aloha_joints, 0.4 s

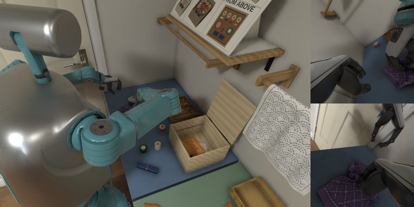R joints 89 4 -118 70 100 -23 -14, 497 79 12, 0 0 -100, 26 97 0, 3, tips 17 46 117, 21 62 122, 4 66 122. L joints 27 45 -34 126 16 -75 47, 493 221 105, 18 -2 -98, -98 6 -18, 28, tips 15 -25 124, 21 -68 125, 4 -68 125. Torso joints 276. Base. Camera -71 -524 807, 59 46 -67, 62 -78 2
[0.478, 0.780, -0.597, 2.207, 0.280, -1.306, 0.819, 0.29, 0.015, -0.025, 0.124, 0.021, -0.068, 0.125, 0.004, -0.068, 0.125, 1.547, 0.078, -2.060, 1.229, 1.740, -0.403, -0.253, 0.03, 0.017, 0.046, 0.117, 0.021, 0.062, 0.122, 0.004, 0.066, 0.122, 0.276, 0.000, 0.000, 0.000]

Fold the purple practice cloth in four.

[0.479, 0.780, -0.597, 2.206, 0.280, -1.305, 0.819, 0.29, 0.015, -0.025, 0.124, 0.021, -0.068, 0.125, 0.004, -0.068, 0.125, 1.546, 0.076, -2.061, 1.226, 1.740, -0.405, -0.254, 0.12, 0.015, 0.036, 0.123, 0.020, 0.063, 0.124, 0.004, 0.063, 0.124, 0.276, 0.000, 0.000, 0.000]
